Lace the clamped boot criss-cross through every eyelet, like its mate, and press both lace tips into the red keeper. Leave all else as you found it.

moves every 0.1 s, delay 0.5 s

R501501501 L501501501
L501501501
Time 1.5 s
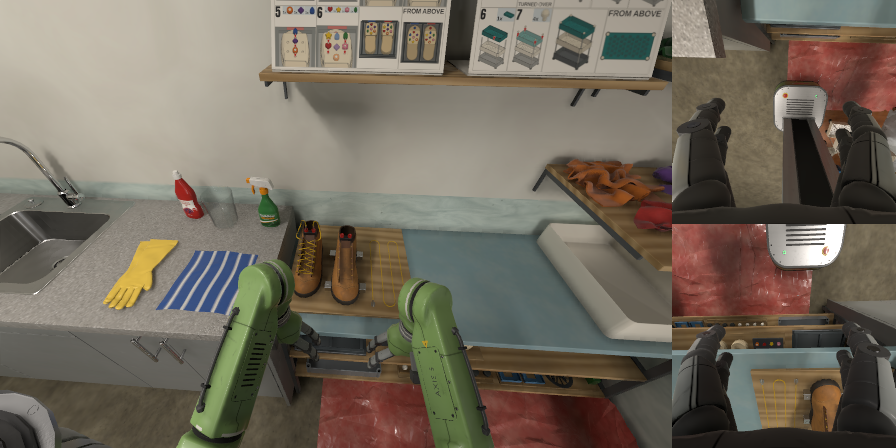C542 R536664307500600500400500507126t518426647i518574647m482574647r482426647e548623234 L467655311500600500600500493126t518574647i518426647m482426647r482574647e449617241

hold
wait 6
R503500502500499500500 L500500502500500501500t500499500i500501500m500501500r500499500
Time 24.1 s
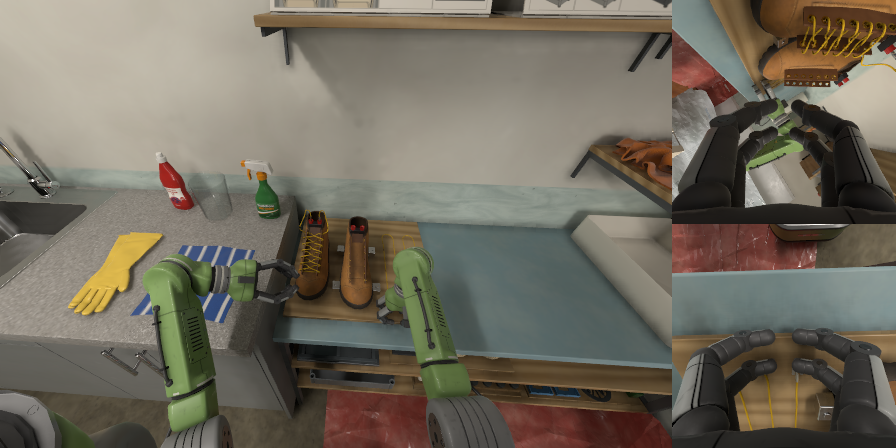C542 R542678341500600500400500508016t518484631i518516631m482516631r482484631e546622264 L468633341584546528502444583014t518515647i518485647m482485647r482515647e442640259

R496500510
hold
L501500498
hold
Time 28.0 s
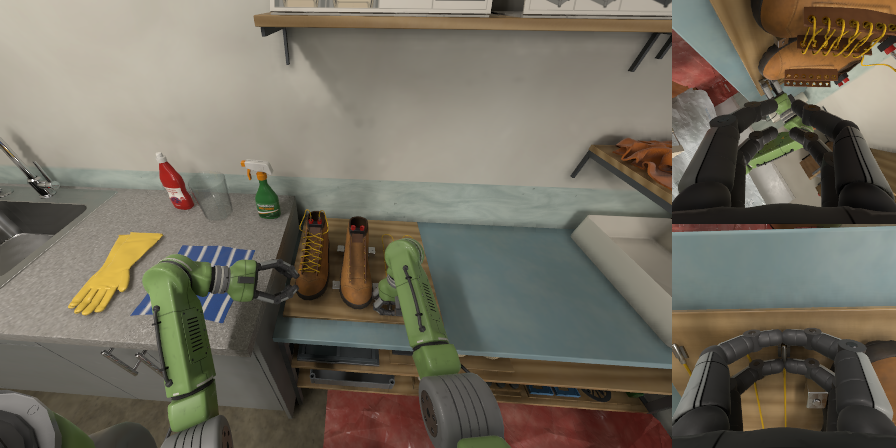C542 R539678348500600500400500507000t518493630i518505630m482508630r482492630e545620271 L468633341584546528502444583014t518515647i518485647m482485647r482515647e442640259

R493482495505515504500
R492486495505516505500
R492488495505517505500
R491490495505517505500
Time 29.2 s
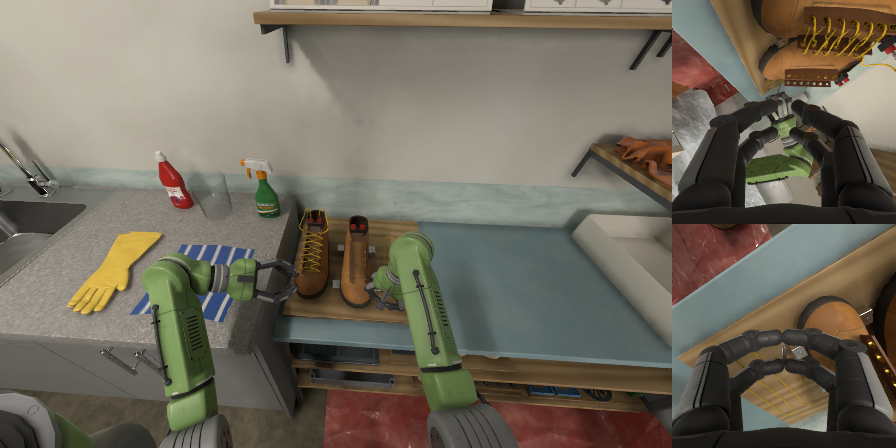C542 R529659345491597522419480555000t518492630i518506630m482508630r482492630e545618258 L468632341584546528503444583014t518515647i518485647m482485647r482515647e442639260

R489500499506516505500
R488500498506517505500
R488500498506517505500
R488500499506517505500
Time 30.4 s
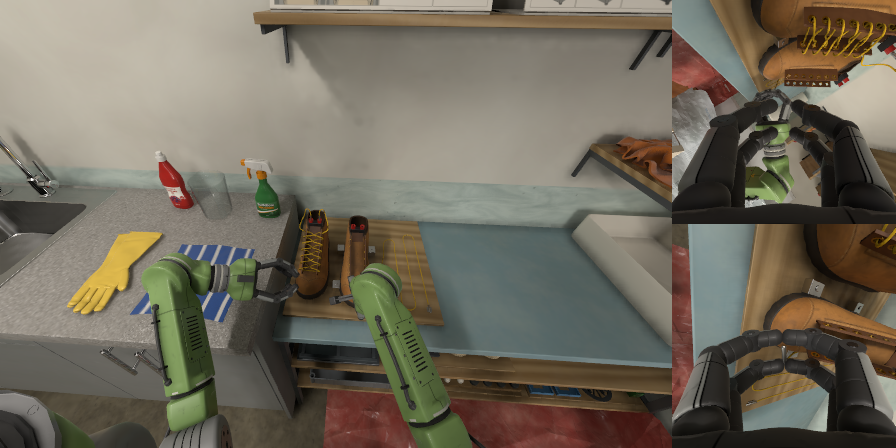C542 R513657346499586551483450585000t518492630i518506630m482508630r482492630e543623245 L468632341584546528502444583014t518515647i518485647m482485647r482515647e442639259

R501489514
R502493508
hold
R501500499
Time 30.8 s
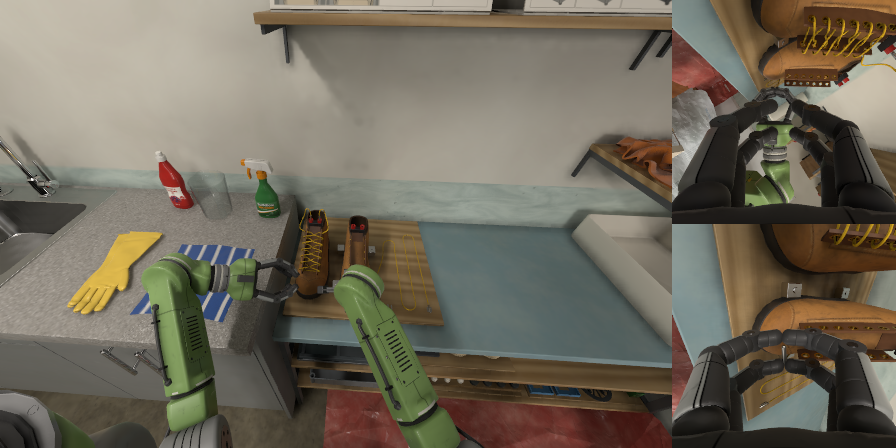C542 R510654351505583556501444583000t518492630i518506630m482508630r482492630e540622249 L468632341584546529502444583014t518515647i518485647m482485647r482515647e442639259

hold
hold
hold
hold
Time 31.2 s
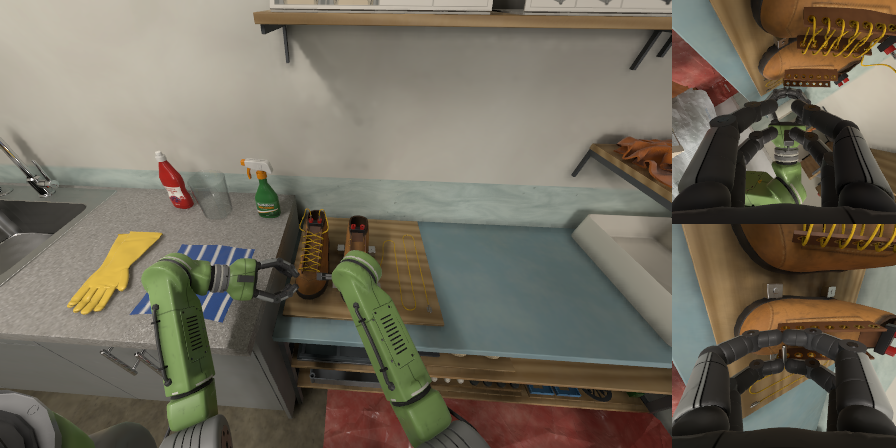C542 R510650355505583556501444583000t518492630i518506630m482508630r482492630e539621253 L468632341584546528502444583014t518515647i518485647m482485647r482515647e442639259

R502505502
R502509506
R502510507499500500500
R502509506
R502508504
R501506503
R501505502
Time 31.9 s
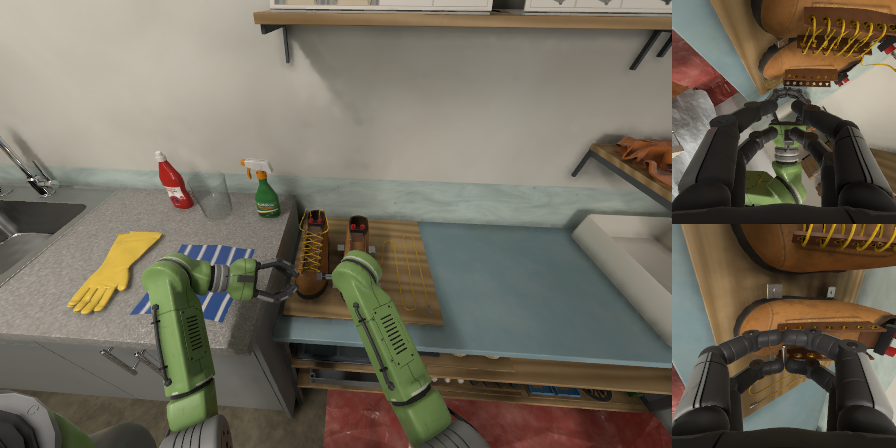C542 R510652356505583556501444583000t518492630i518506630m482508630r482492630e539621254 L468632341584546528502444583014t518515647i518485647m482485647r482515647e442639260

R501505502
R500505502
R500504502t500502499i500497499m500495498r500505498
R500503501t500503499i500496498m500494497r500506497
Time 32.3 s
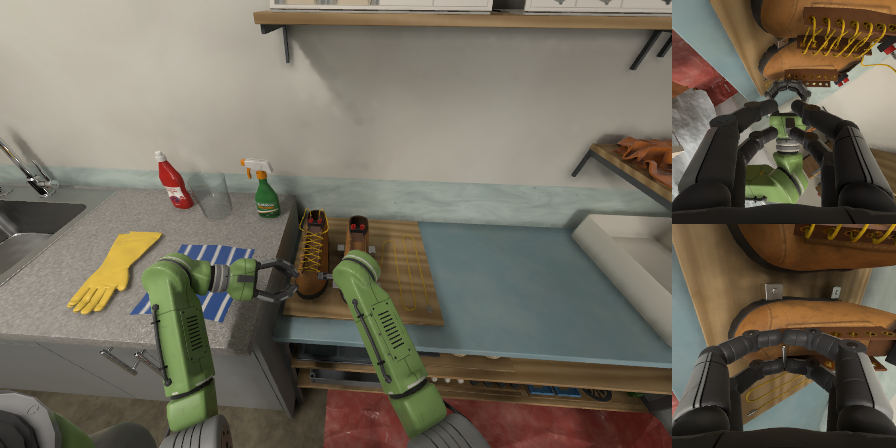C542 R510655359505583555501445583000t518492630i518506630m482508630r482492630e538622255 L468632341584546528502444583014t518515647i518485647m482485647r482515647e442639259

R501502500
R499502499
R497501499i500496498
R495501499
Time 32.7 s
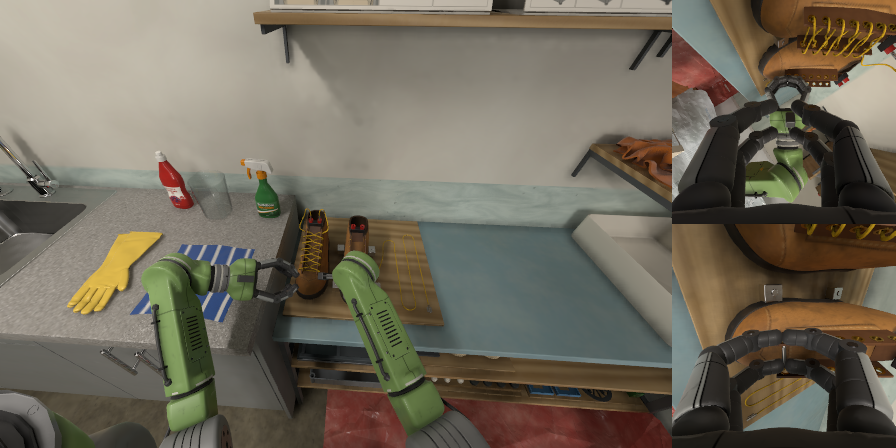C542 R510658360505583555501445583000t518492630i518506630m482508630r482492630e538622256 L468632341584546528502444583014t518515647i518485647m482485647r482515647e442639259

R494501499
R494500499
R494500499
Rt500501499i500498499m500496498r500504498
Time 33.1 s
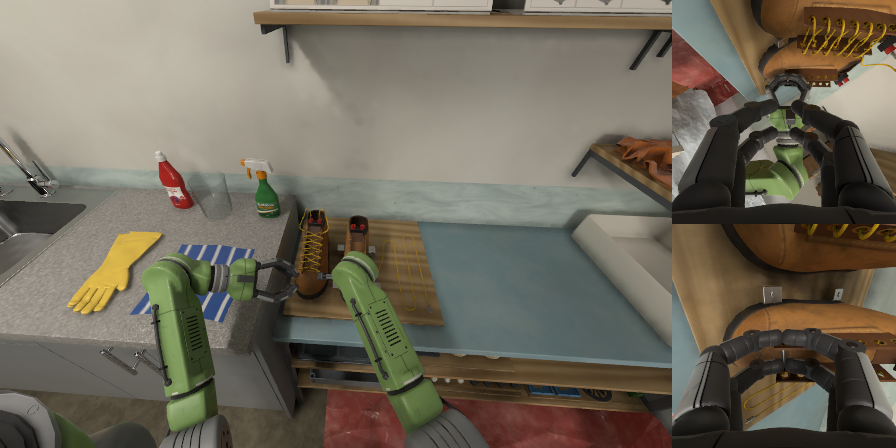C542 R509658361505583555501445583000t518493630i518505630m482508631r482492631e537622257 L468632341584546528502444583014t518515647i518485647m482485647r482515647e442639259

hold
hold
Rt500501499i500499499
hold
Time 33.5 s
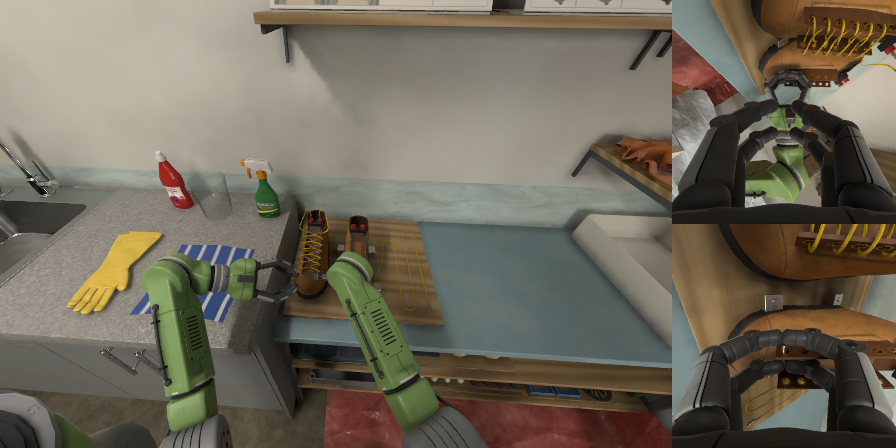C542 R506658361505583555501445583000t518493630i518505630m482508631r482492631e536622258 L468632341584546528502444583014t518515647i518485647m482485647r482515647e442639259

hold
Ri500498499
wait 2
Rm500497499r500503499
Rt500497500i500503500m500501499r500499499
